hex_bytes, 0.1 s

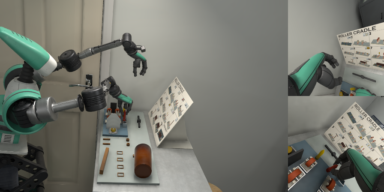R -38 708 1570, 4 100 1, 93 -4 35, 2, tips 15 35 124, 16 59 126, 7 45 62, -11 43 56, -22 42 51. L 21 484 1633, 0 100 0, -67 0 -74, 37, tips 15 -21 124, 24 -73 125, 6 -73 125, -10 -40 66, -22 -39 59. Base. Camera 1648, 4 35 93, 99 -10 0

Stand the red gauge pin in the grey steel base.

800800800800800800F908008008008008008008008008008008008008008008008008008008008008009C7800800800800800800800800800800800800800800800800800800
